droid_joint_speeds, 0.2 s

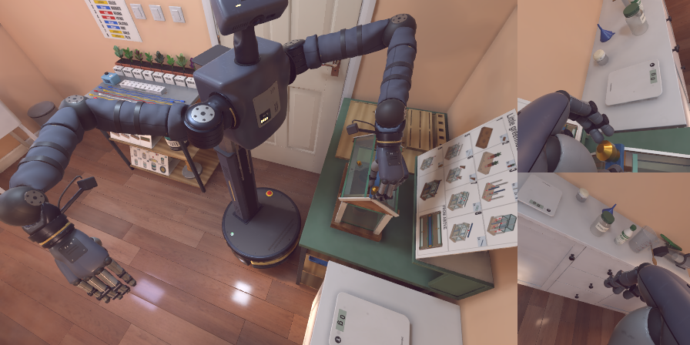R joints 75 144 -74 105 127 -65 -42, 160 -620 359, 0 0 -100, 100 0 0, 96, tips 15 -12 123, 21 106 124, 4 106 125, -13 107 122, -28 104 102. L joints 110 28 -111 105 83 -41 39, 528 -9 284, -2 -5 -100, -71 71 -2, 32, tips 15 -23 124, 24 -70 125, 7 -70 125, -10 -40 66, -22 -39 59. Torso joints 775. Base. Camera 560 -512 913, -44 43 -79, 77 64 -8

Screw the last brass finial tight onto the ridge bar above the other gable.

[0.00, 0.01, 0.00, 0.02, 0.00, 0.01, 0.01, 0.00, 0.000, 0.000, 0.000, 0.000, 0.000, 0.000, 0.000, 0.000, 0.000, 0.000, 0.000, 0.000, 0.000, 0.000, 0.000, 0.03, -0.21, 0.06, 0.26, -1.02, -0.86, 2.19, 0.66, 0.000, 0.000, 0.000, 0.000, 0.000, 0.000, 0.000, 0.000, 0.000, 0.000, 0.000, 0.000, 0.000, 0.000, 0.000, 0.002, 0.000, 0.000, 0.00]
